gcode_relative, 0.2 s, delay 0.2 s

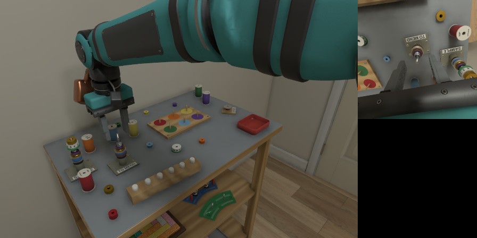R 700 1 120, 0 -1 -100, 0 100 -1, 46. Camera 182 214 456, 66 -56 -50, -66 -75 -3

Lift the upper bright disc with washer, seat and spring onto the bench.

G91 G1 X0.4 Y-0.2 Z-16.4
